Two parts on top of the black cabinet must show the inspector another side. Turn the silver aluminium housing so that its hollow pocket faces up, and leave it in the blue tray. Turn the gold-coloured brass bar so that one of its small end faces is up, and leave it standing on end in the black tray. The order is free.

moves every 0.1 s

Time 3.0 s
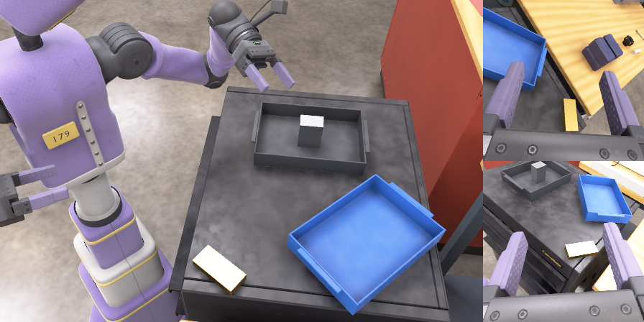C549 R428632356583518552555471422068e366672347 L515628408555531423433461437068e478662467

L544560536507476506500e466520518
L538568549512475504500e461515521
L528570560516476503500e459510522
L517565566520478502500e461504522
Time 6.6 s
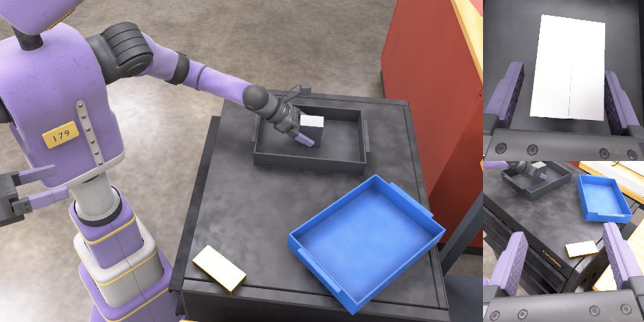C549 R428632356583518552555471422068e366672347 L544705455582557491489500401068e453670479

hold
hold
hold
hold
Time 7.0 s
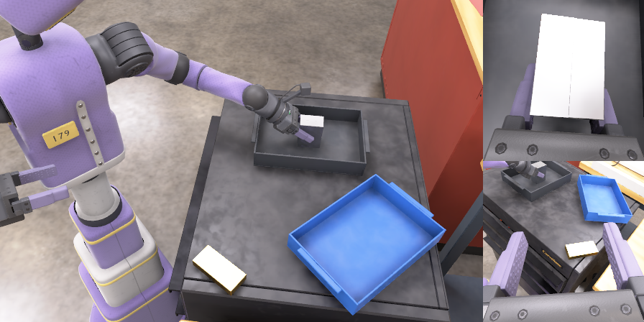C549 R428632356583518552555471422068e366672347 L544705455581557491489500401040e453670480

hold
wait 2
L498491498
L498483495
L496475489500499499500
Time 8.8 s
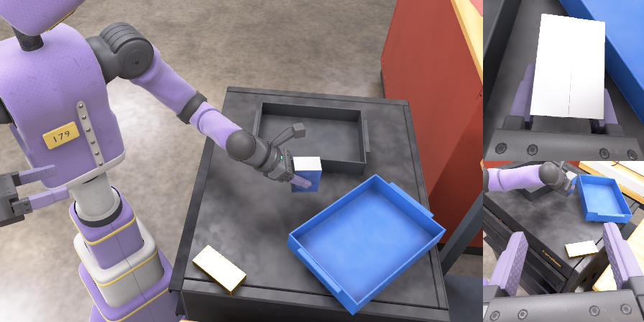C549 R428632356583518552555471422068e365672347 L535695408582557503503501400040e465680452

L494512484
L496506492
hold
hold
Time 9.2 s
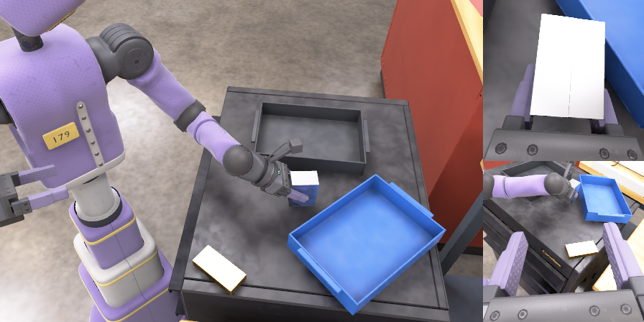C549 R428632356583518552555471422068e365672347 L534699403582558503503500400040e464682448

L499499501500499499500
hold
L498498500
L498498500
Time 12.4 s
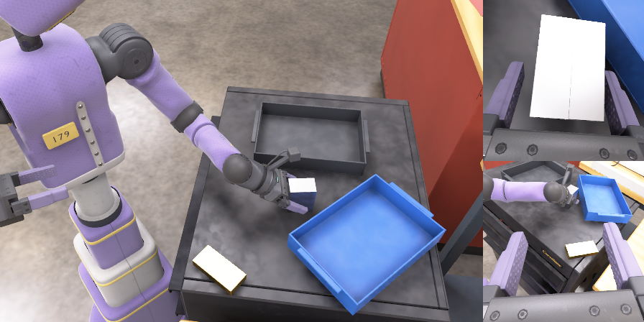C549 R427632356583518553555471422068e366672347 L534706403582557503504500400068e462683448

L496494501
L493489501
L490483500
L488478500
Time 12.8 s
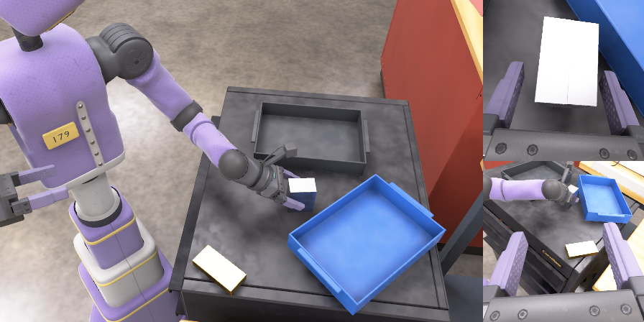C549 R428632356583518553555471422068e366672347 L531701403582557503504500400068e462683449

L487475500
L486473501
L483472503
L481472504
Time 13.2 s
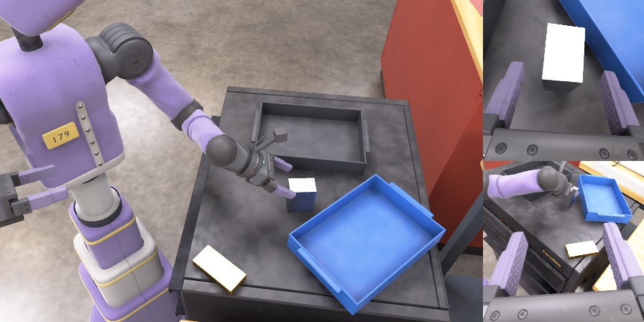C549 R428632356583518553555471422068e366672347 L525690403582557503504500400068e462682449

L480474506
L479478508e497502499
L481483509
L486487507
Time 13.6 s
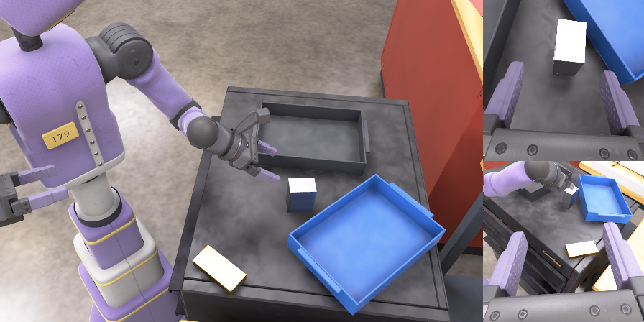C549 R427632356583518553555471422068e366672347 L516680406582557503504500400068e461683450

L493493504
L498498502
hold
hold
hold
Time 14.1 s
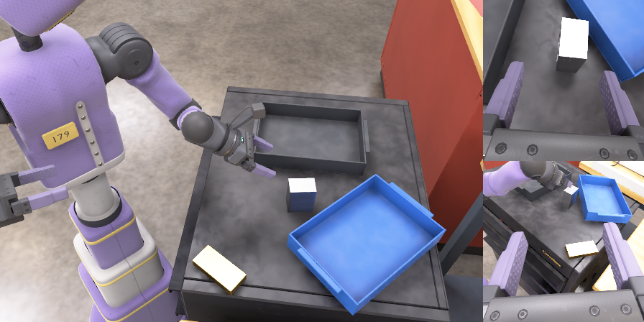C549 R427632356583518553555471422068e366672347 L514678407582557503504500400068e461683450

L500498501499500499500
L505496501498500496500
L512492500497500493500
L517488500496500489500
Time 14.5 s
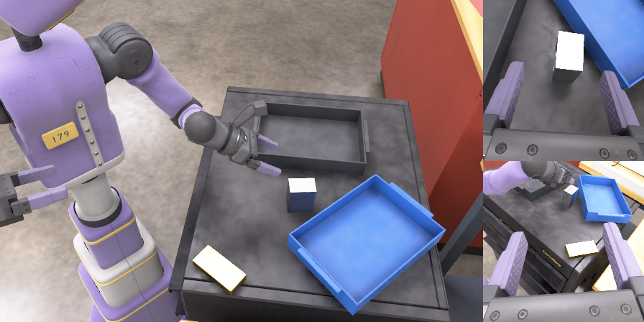C549 R427632356583518552555471422068e366672347 L518676407586551502504496400068e462682451

L522484500495500485500
L525479499494501482500
L527474498494504479500
L528469496494507476500e506494510
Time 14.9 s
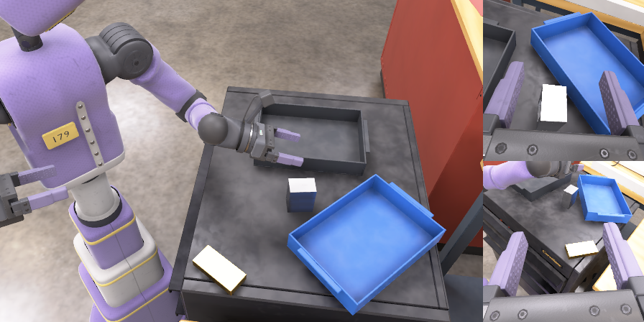C549 R427632356583518552555471422068e366672347 L530666406597524495498488401068e465680455

L526466494495509474500
L522464491496513473500
L518465488498517474500
L512469484501521476500
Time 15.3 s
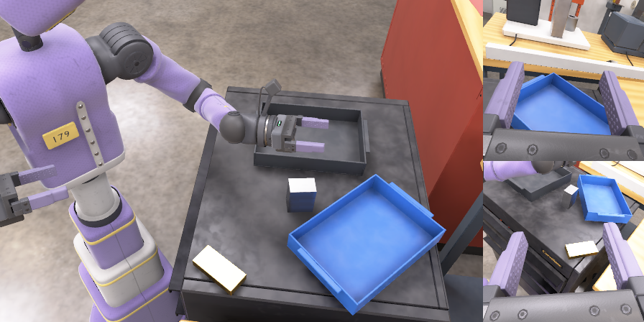C549 R428632356583518552555471422068e366672347 L540651401595485474472489405068e468676460

L506474481505525478500
L500483480509528482500
L495494480513529487500
L492505481517529492500
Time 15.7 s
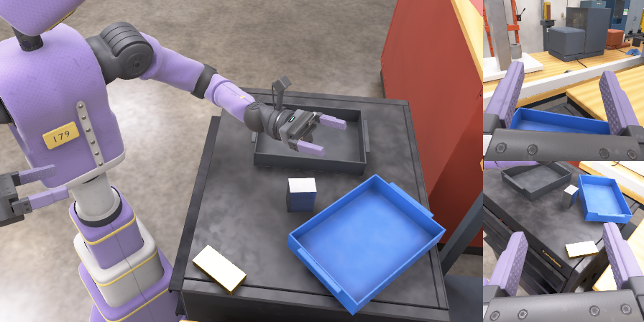C549 R428632356583518552555471422068e366672347 L541646392570473434435514425068e472669466

L490515486520529496500
L489525493522527502500e509484508
L489531501525524506500e509484507
L491535510527520510500e510483506
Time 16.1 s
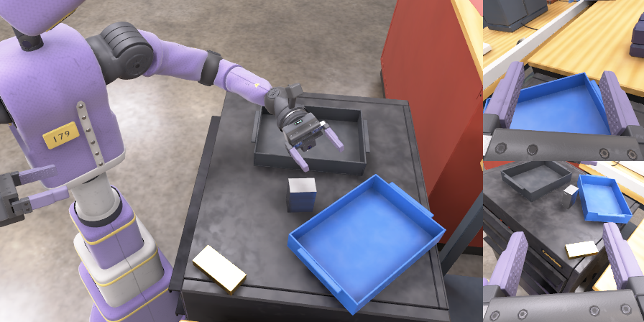C549 R428632356583518552555471422068e366672347 L538656389542498409414529459068e476662470

L491535518527517512500e509482506
L492533524527513514500e509483504
L492530527526509514500e508485503
L492525529523506514500e507486502
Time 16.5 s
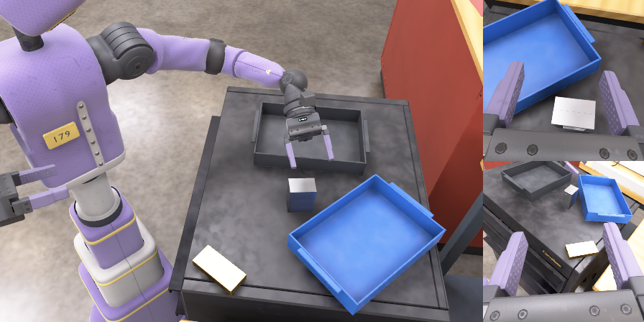C549 R428632356583518553555471422068e366672347 L534672401517546413402517490068e479656473

L492519529521504513500e506487501
L493514527518503511500e506489500
L494510522514502509500e505491500
L495507517511501507500e504493499
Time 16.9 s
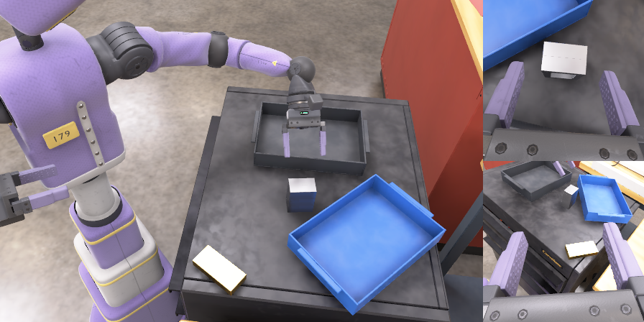C549 R428632356583518553555471422068e366672347 L532679412505567426400502496068e480651473

L496503511507500504500
hold
L497499501
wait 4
L497499500
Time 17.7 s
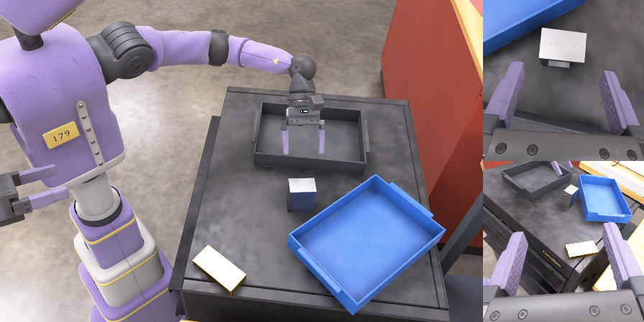C549 R428632356583518552555471422068e365672347 L532679414503571429400500496068e481650474

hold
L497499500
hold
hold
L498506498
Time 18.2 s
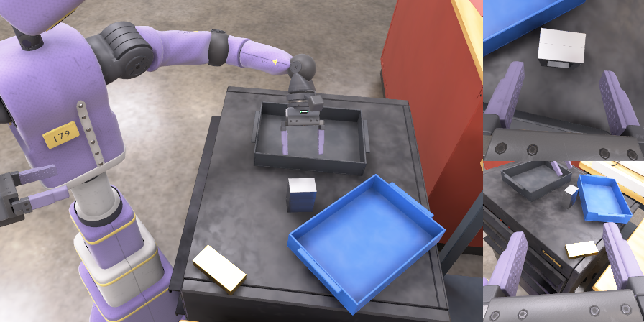C549 R428632356583518552555471422068e365672347 L532680413503571429400500496068e481650474

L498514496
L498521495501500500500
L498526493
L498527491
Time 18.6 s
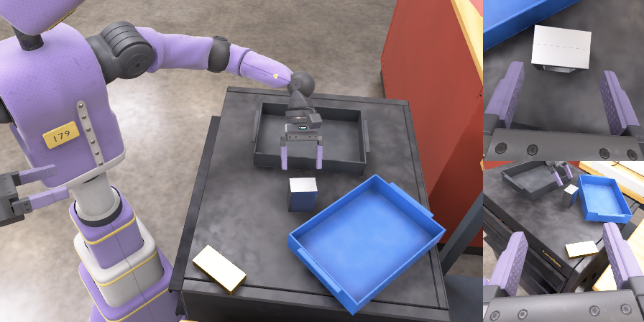C549 R428632356583518552555471422068e365672347 L532691410503571430400500496068e481653471

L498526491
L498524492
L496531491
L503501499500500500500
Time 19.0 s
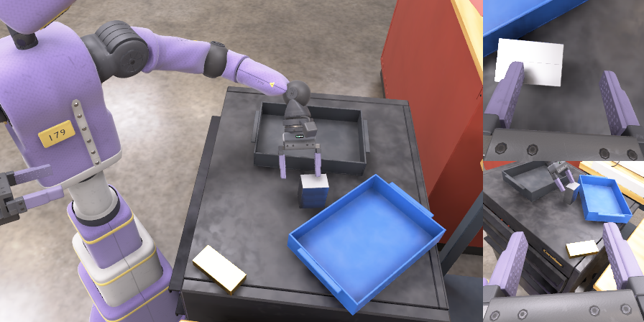C549 R426632356583517552555471422068e366672347 L532693408507570428400505496068e481656469

L505501500
R502499502
hold
hold
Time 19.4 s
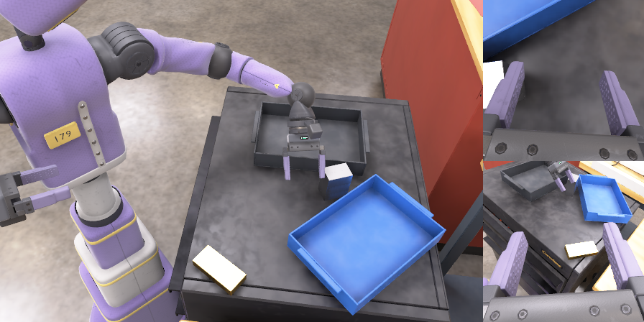C549 R428632356583518552555471422068e365672347 L534694408506569428400504495068e481656469

L495491502
R498500500 L499484504
L504477508500498501500
L509471512500496501500
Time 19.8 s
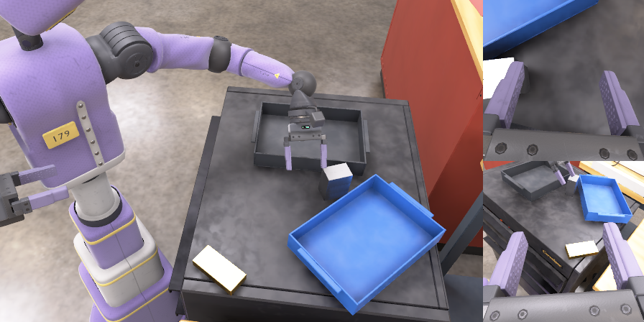C549 R428632356583518553555471422068e365672347 L535686410507570429400503493068e482653471

L515467516501493501500
L521464518501491502500
L524465518500490502500
L523468517500490501500
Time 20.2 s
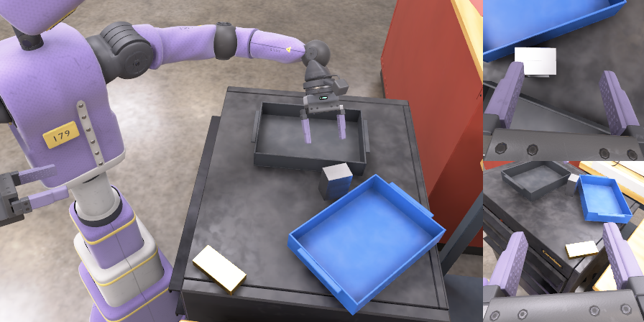C549 R428632356583518552555471422068e365672347 L545671418515570430402500480068e485644471

L518474514501492501500
L512482510501494500500
L506490506
L500496502500499500500
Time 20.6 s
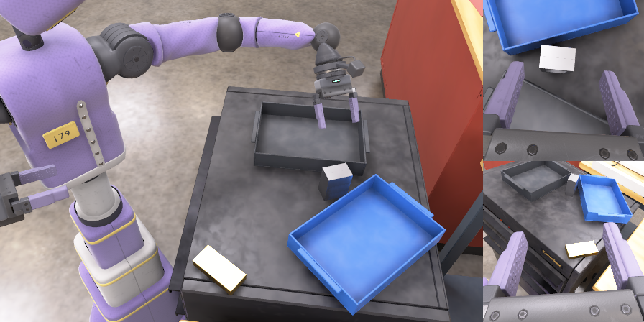C549 R428632356583518552555471422068e365672347 L551664422519571432404500473068e488637470

hold
hold
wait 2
R498501500 L496501501
R498507500e493504498 L496507501e500506501
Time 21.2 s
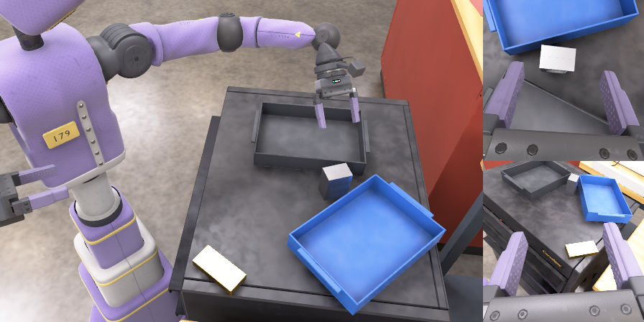C549 R428632356583518552555471422068e365672347 L551665422519571432404500473068e488637469

R498515500e488510496 L497515501e500512501
R498522500e489515497 L497521501e500517501
R498526500e489519500 L496525501e500520501
R498524501e492519499 L497524501e500521500
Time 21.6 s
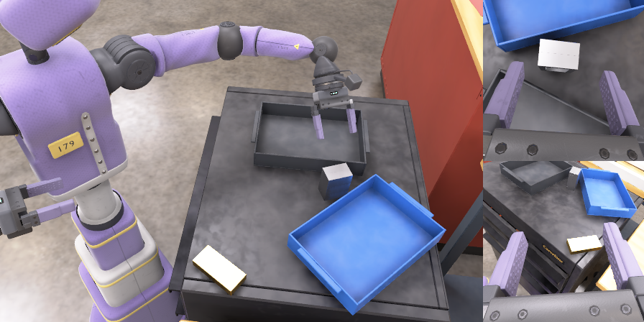C549 R428640356583518553556471422068e360679347 L551673422519571432404500473068e488644470

R498522501e495518498 L497522501e500521500
R498520500e496517497 L496519501e500521500
R498519500e495516497 L496518501e500522500
R498518500e495515496 L497517501e500521499
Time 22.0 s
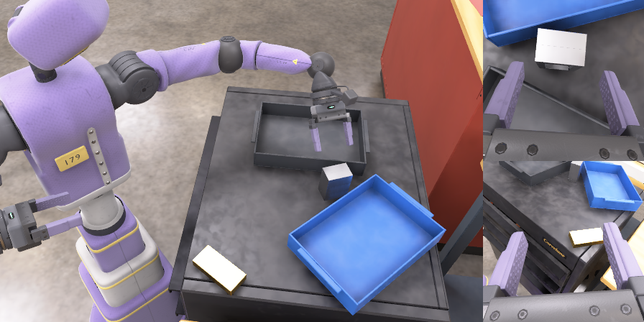C549 R428651356583518552555471422068e357687346 L551684422519571432404500473068e488654470

R498513501e497512493 L497513500e501519500
R498505501e497505494 Le500512500
Re498499498 L496499501
hold
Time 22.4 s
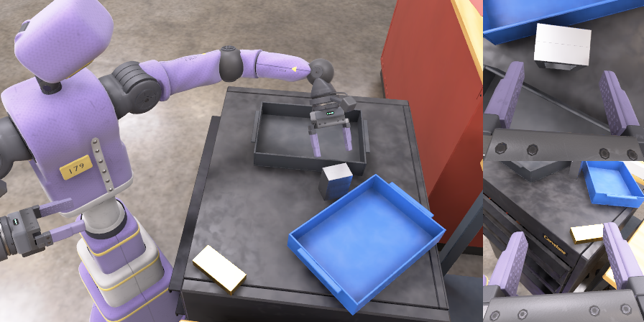C549 R428654356583518552555471422068e355689344 L551687422519571432404500473068e488659470

hold
hold
L498504499
L499508497500500499500
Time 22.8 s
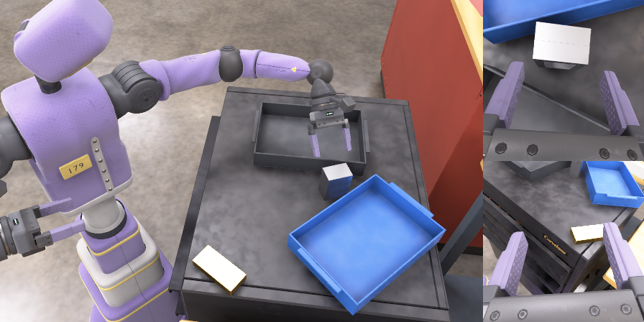C549 R428655356583518553555471422068e355689344 L551688421519571432404500473068e488659470

L499511496500499499500
L499515495
L499516494
L500516494
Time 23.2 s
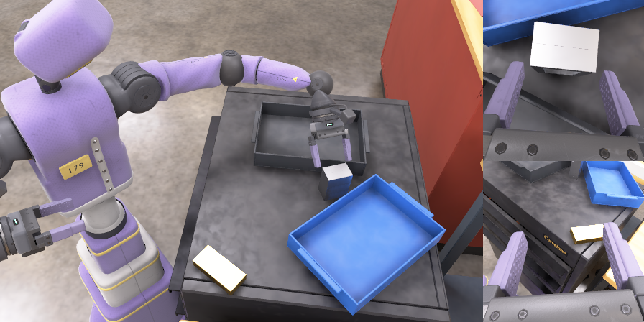C549 R428655356583518553555471422068e355689344 L552695419520571432404500472068e489662468

L499516494
L499515494
L499514495
L499513495
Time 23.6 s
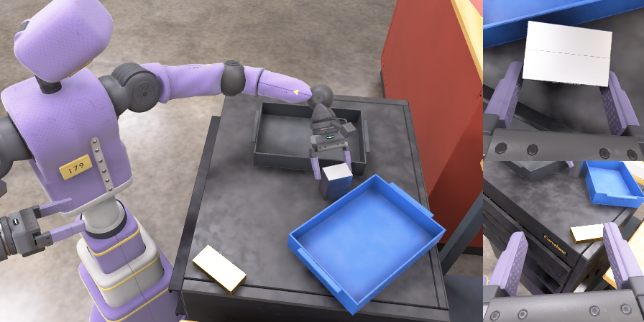C549 R428655356583518552555471422068e355689344 L553701416520571432404500472068e489667464

L498509497
L498505498
hold
L498500500
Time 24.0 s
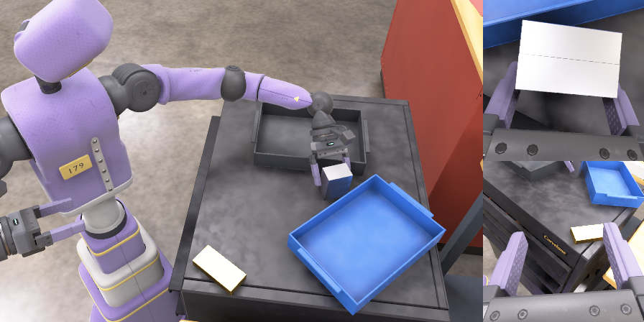C549 R428655356583518553555471422068e355689344 L553705415520571432404500472068e489669463

hold
L497499501500500500480
hold
hold
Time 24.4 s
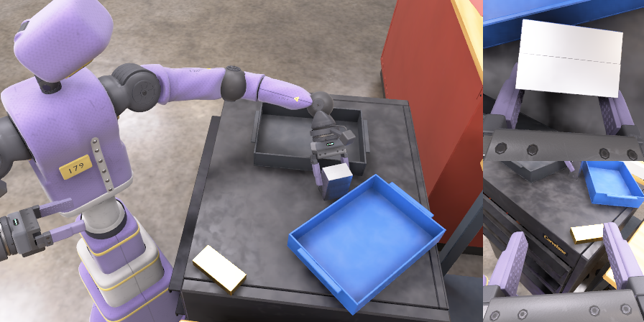C549 R428655356583518553555471422068e355689344 L553706415520571432404500472061e489669463

hold
R498500500
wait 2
L498490500
L498481500500500499500
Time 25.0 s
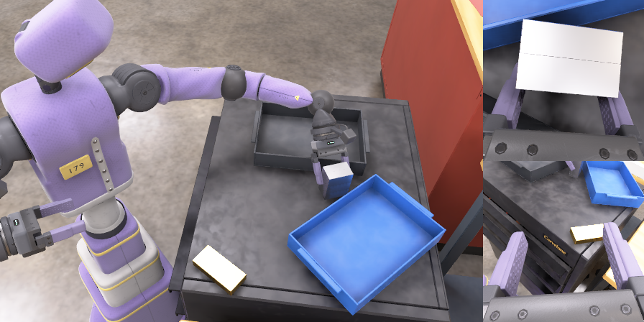C549 R428655356583518553555471422068e355689345 L553703415520571433404500472060e490668463

L497474500500502498500
L496470499501504497500
L497472498503505495500
L498476496504508492500
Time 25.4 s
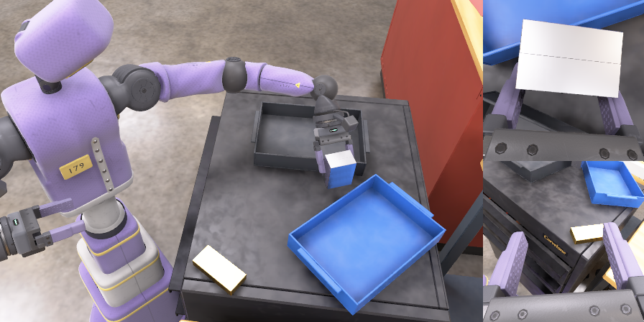C549 R428655356583518553555471422068e355689345 L553692414520573434403507479060e490663464

L498482494505511490500
L498487493506512490500
L497489492507512489500
L498489493507512489500
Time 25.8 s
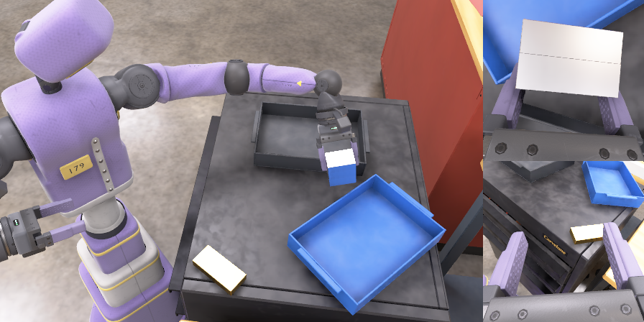C549 R428655356583518553555471422068e355689345 L554687410520577439403524499060e492662460

L498489493506512489500
L498489492506512489500
L498490492506513489500
L498491492506513489500
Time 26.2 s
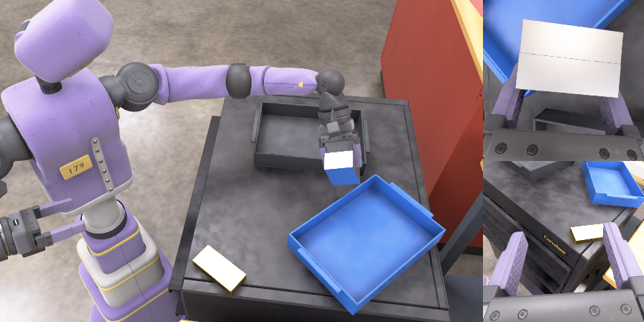C549 R428655356583518552555471422068e355689345 L554683407521580443410539521060e494661456

L498492493506512489500
L498492492507512489500
L499493492507512489500
L499493492506512489500
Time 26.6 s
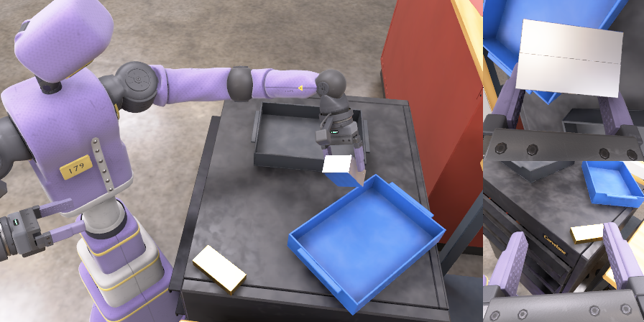C549 R428655356583518552555471422068e355689345 L555680403524582448424549542060e495660452

L499493492506512489500
L498494492506512489500
L498495491506513489500
L499496492507513489500
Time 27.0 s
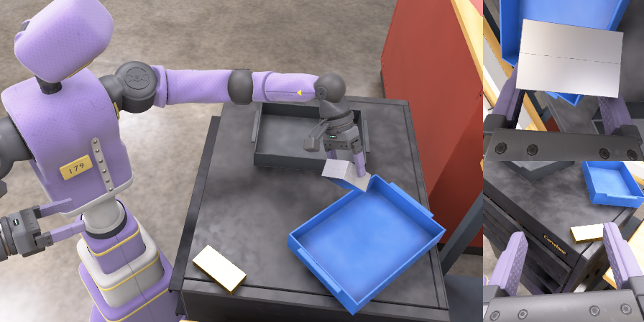C549 R428655356583518553555471422068e355689345 L555679399528583451440555559060e496660449

L499496492507512489500
L499497491506512489500
L499498492506512489500
L498499492507512489500
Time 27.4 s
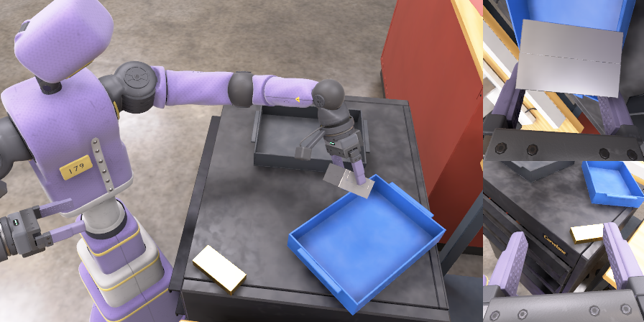C549 R428655356583518553555471422068e355689345 L556679395534583456465555576060e497660447

L498498492507512489500
L499499492507512489500
L499500492506512489500
L499501491506513489500
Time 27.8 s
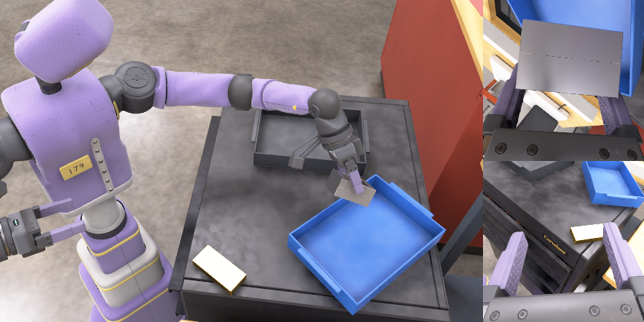C549 R428655356583518553555471422068e355689345 L557679391540581458490550586060e497660445

L499502491507513489500
L499503491507512489500
L499503492507512489500
L498503492507512489500
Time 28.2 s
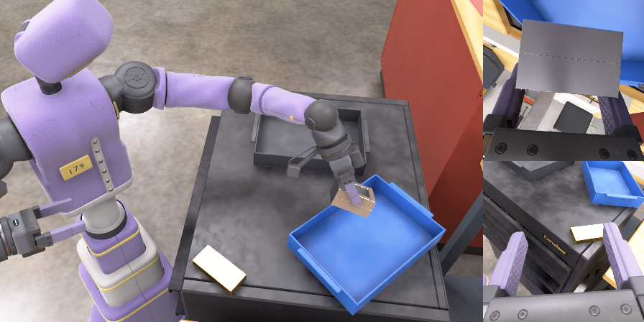C549 R428655356583518553555471422068e355689345 L557682386545579459515539591060e497661443

L498504491507512489500
L499506491506512490500
L499507491506512489500
L499508491507512489500
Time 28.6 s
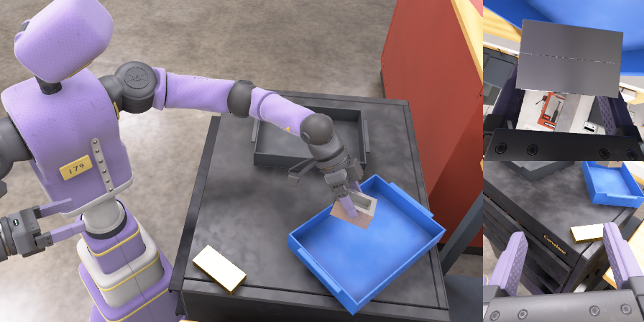C549 R428655356583518553555471422068e355689345 L558685382550576458538524589060e497663442

L499509490507513489500
L499509490507512489500
L498509491507511490500
L498508492506510491500
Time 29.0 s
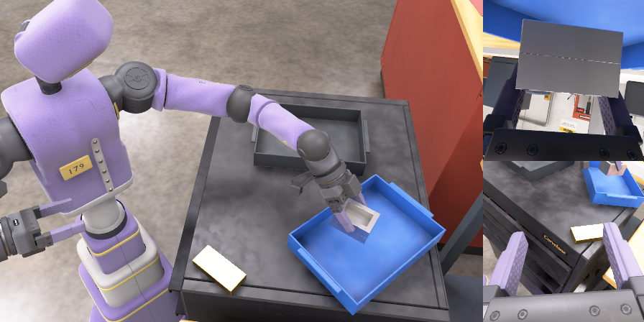C549 R428655356583518553555471422068e355689345 L559690377554572457556507582060e496665440

L498506494504508493500
L498503496503506495500
L498500498
hold
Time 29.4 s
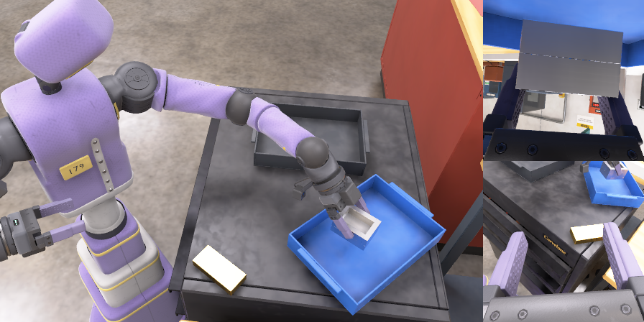C549 R428655356583518553555471422068e355689345 L559692375555571456562500578060e496666439

hold
L497498501500500499500
hold
hold
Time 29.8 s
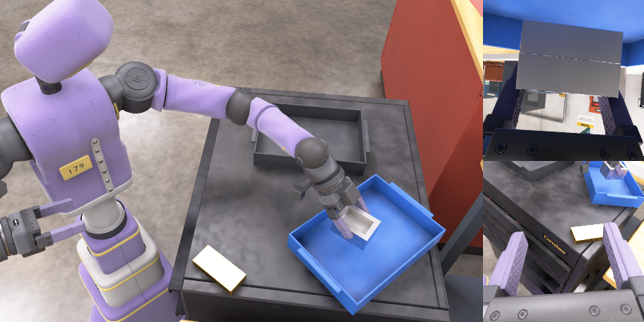C549 R428655356583518553555471422068e355689345 L559692375556570456562499578060e496666439

L498503501
L498509500
L498516500
L498519500
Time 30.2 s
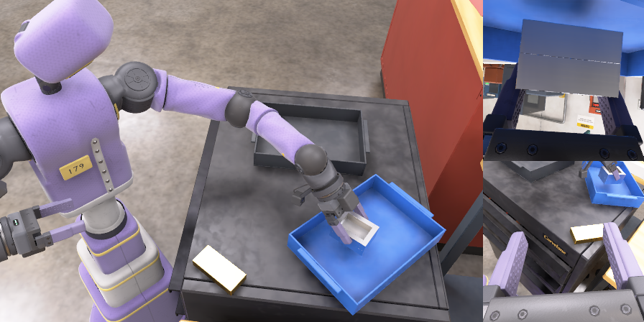C549 R428655356583518553555471422068e355689345 L559699375556570456562499578060e496668439

L498518500499500500500
L497516501
L497512501
L497506500
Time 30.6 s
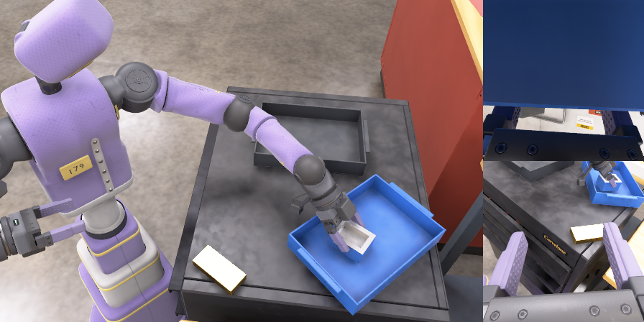C549 R428655356583518553555471422068e355689345 L559706375556570455562500578060e495671438

L497503501
L498501501
L498500501
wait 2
L498500501500500500510
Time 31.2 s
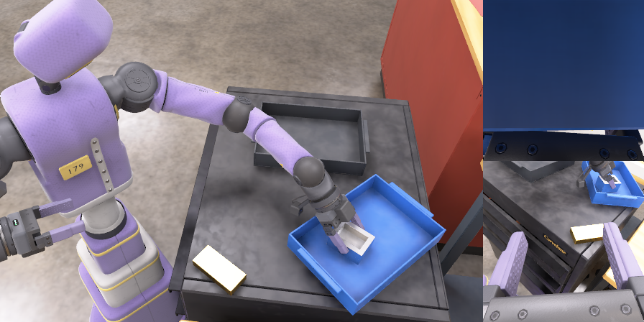C549 R428655356583518553555471422068e355689345 L559707375556570455562500578060e495671438

L498499501
hold
hold
hold
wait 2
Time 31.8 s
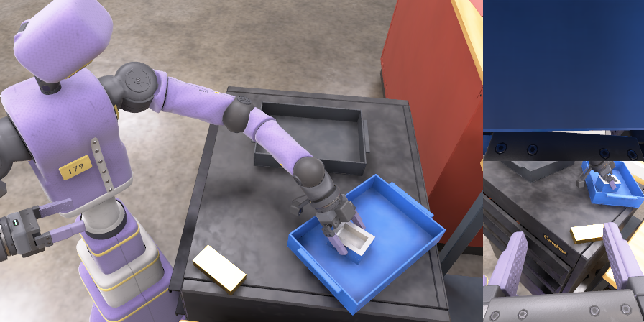C549 R428655356583518553555471422068e355689345 L559707375555570455562500578068e495671438

hold
L496492502
L492485503
L488479507
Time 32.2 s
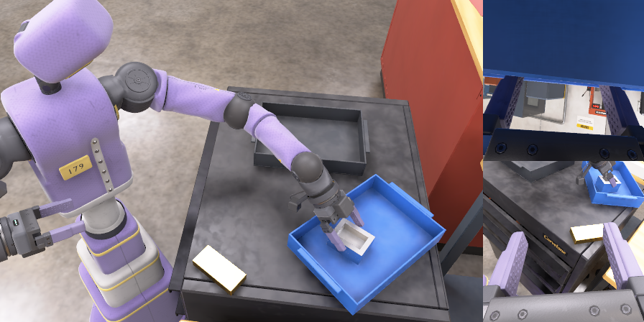C549 R428655356583518553555471422068e355689345 L558704375555570456562500578068e495670440

L485475510
L482473511
L479474511
L480479511
